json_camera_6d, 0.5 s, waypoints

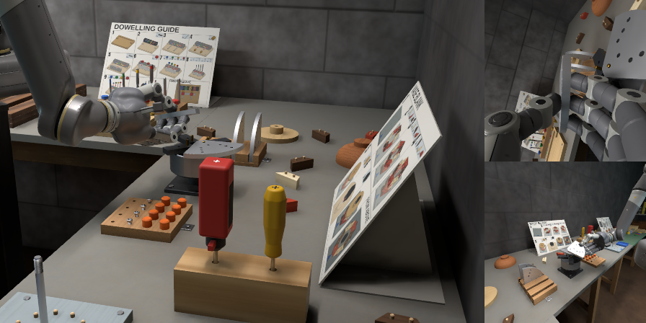R -156 -99 1211, 54 -8 84, 12 99 2, 4, tips 0 -15 175, 30 12 178, 0 12 178, -30 13 178. Camera 478, 3 -94 -33
{"arm": {"position": [-0.156, -0.099, 1.211], "rotation": [0.834, -0.083, -0.546, 0.115, 0.993, 0.024], "gripper": 0.004, "thumb": [0.000, -0.015, 0.175], "index": [0.030, 0.012, 0.178], "middle": [0.000, 0.012, 0.178], "ring": [-0.030, 0.013, 0.178]}}

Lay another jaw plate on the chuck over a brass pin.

{"arm": {"position": [-0.174, -0.051, 1.182], "rotation": [0.721, 0.235, -0.652, -0.063, 0.959, 0.276], "gripper": 0.000, "thumb": [0.000, 0.008, 0.164], "index": [0.030, 0.000, 0.173], "middle": [0.000, -0.002, 0.172], "ring": [-0.030, 0.001, 0.173]}}
